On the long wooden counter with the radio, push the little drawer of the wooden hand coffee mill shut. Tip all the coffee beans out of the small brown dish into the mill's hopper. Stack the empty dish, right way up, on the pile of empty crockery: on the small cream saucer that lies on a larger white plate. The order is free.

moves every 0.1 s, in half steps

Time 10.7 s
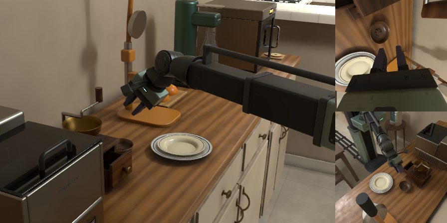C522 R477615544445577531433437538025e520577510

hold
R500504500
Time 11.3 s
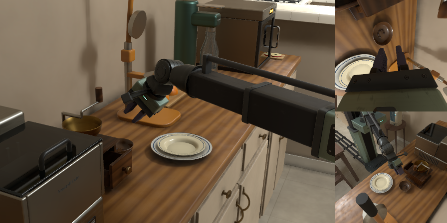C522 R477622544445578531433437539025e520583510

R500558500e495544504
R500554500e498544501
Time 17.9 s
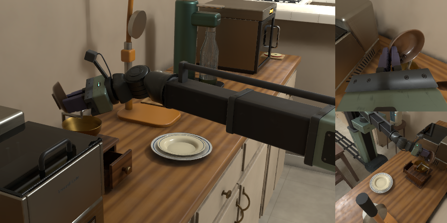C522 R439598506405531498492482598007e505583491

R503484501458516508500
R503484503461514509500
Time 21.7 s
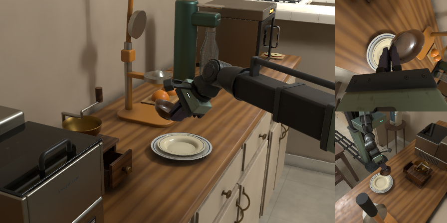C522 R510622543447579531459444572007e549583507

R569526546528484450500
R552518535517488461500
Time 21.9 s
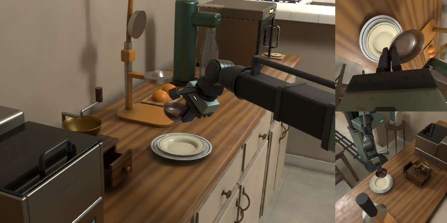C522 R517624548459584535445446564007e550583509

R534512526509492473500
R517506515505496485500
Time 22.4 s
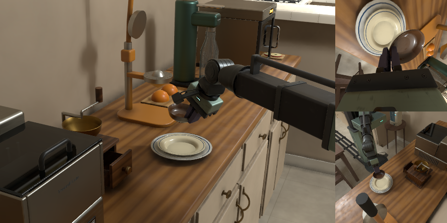C522 R520625550465587536439450561007e550583511

R500500500
R500508500e500508500
R500524500e500524500
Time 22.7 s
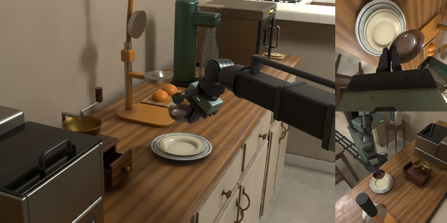C522 R520626550465587536439450561007e550584511

R500542500e499538503
R500552500e497544503
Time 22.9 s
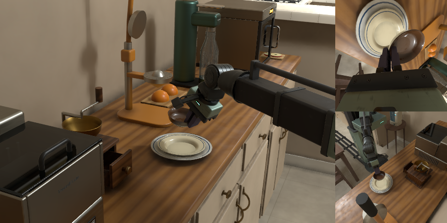C522 R520630550466587536439450561007e550588511

R500558500e496544506
R500554500e497544503
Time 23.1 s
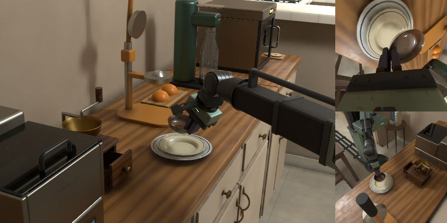C522 R520636550466587535438451562007e550593512

R500552500e500542500
R500544500e503544497
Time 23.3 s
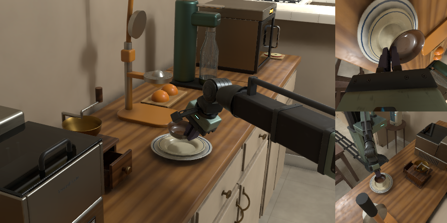C522 R520641550466587535438451562007e550598512

R500528500e503532497
hold
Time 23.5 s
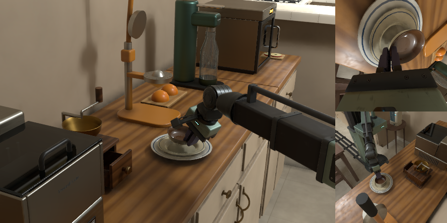C522 R520644550465587536439450561007e550602511

hold
hold
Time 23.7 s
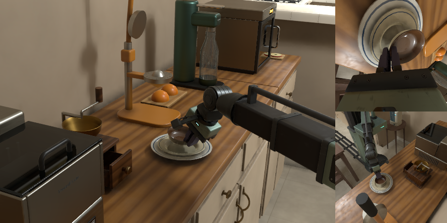C522 R520644550465586536439450561007e550602511

hold
R500504500497500497500
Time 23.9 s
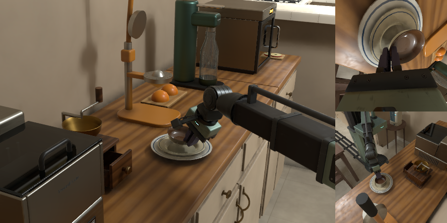C522 R520644550465586536439450561007e550602511

R500506500496500495500
R499508503493500492500
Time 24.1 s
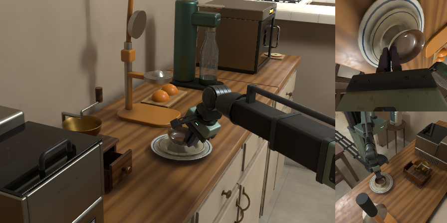C522 R520645550467588535438452562007e549602512

R500512500489498489500
R498512501487498490500
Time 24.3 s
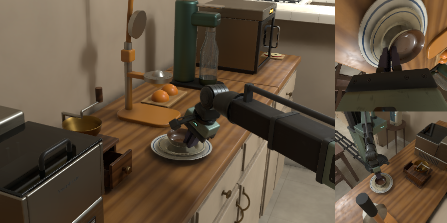C522 R520646550471590531436457564007e548602514

R498510501489500489500
R499508503492500490500
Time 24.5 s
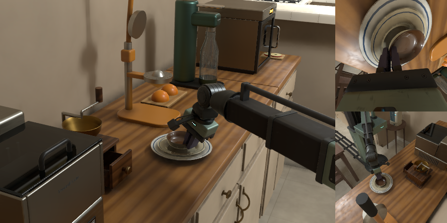C522 R520647550474593527434463565007e546602516

R499506503493500494509
hold
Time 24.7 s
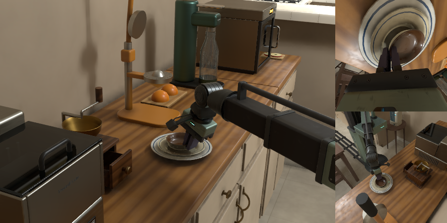C522 R520648551477594524433466566007e544602518

hold
hold
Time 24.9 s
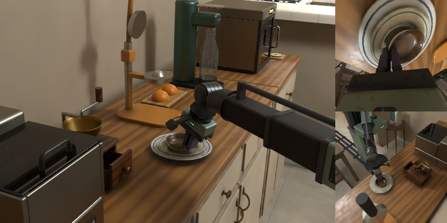C522 R520648551477594524433467566014e544602518

hold
hold
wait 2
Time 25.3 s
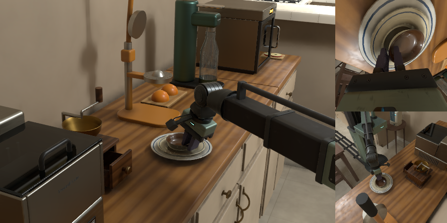C522 R520648551477594524433466566016e544602518

R501496497506500504500
R503490497511500511500
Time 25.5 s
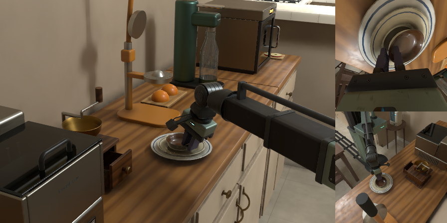C522 R520648551476593526433465566016e545602517

R505486496515500516500
R504484494517500517500
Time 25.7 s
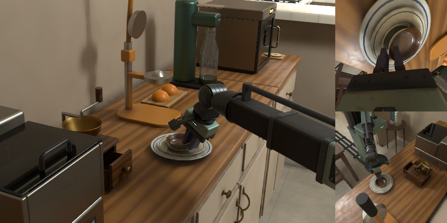C522 R520646550470590531436457564016e548602514

R502480489519500516500
R499478481519498516494
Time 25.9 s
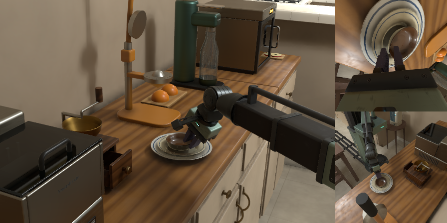C522 R520644549465586537439449560016e551602510

R484482459514492514500
R464490435507488508500
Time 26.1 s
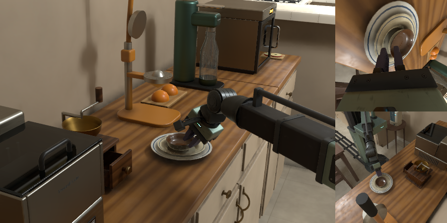C522 R519642545459582540440443556016e552602504

R448498422501486502500
R440506418495484498497
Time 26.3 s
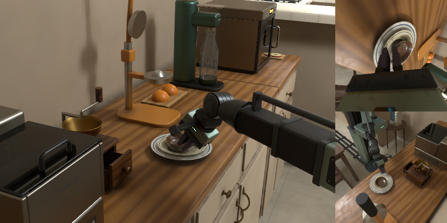C522 R513641536457581539438442552009e549602497

R433510421493482494500
R429510422493480492497
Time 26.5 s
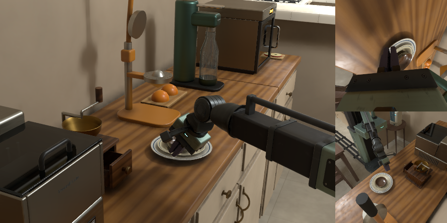C522 R506642527456583534433444549003e543602491

R429510422493480492500
R429508422493482492500
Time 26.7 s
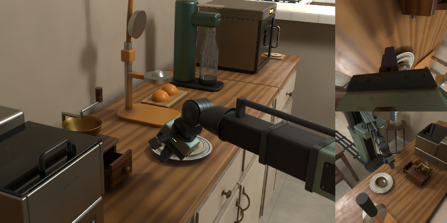C522 R498643519456585529428448545000e537602486

R434508423493482494500
R439508427493484494500
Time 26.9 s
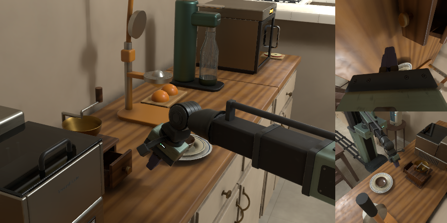C522 R491644510457587525424450542000e530602481

R454506443495488493500
R468504463496490495500
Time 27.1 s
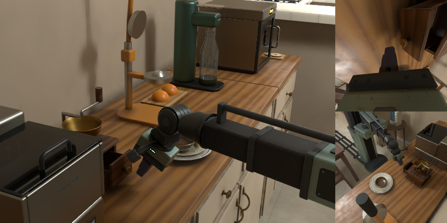C522 R486645504458588521421453539000e525602477

R485502482
hold
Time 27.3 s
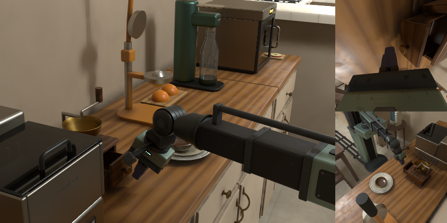C522 R484645501458589519419454537000e523602476

hold
hold
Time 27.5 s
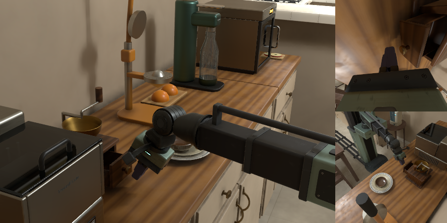C522 R484645501458589519419454537000e523602476

R491500504
R482500509
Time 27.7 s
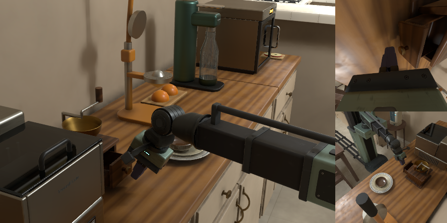C522 R482645502458589519419454537000e523602476

R475500512
R471498513501500502500
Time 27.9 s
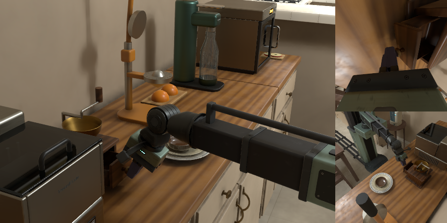C522 R479645503458589519419454537000e520602478

R469498514
R471500513
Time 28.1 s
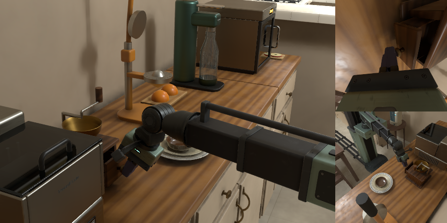C522 R476645505458589519420454537000e517602479

R475500512
R480500510
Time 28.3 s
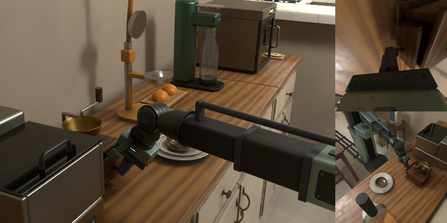C522 R473645506458589519420454537000e514602481

R484500508
R486500508
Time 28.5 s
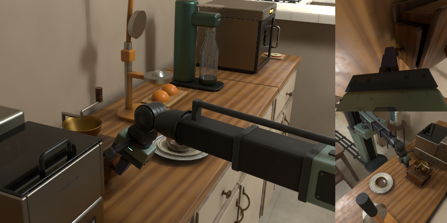C522 R472645507458589519420454537000e512602482

R488500507
R491500504
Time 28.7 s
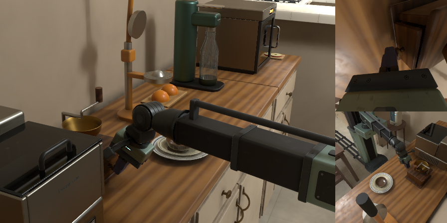C522 R471645507458589519420454537000e511602483

R493500503
R493500503
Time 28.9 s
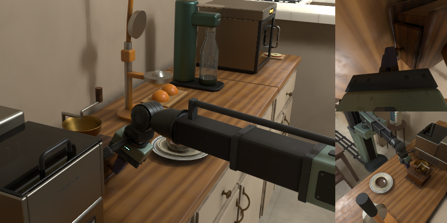C522 R470645508458589519420454537000e510602483

R494500502
R494500502
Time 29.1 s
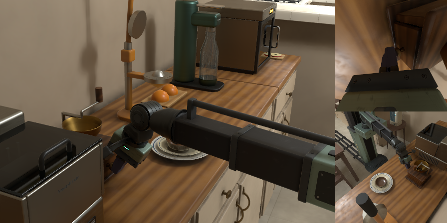C522 R469645508458589519420454537000e510602483

R494500502
R494500502
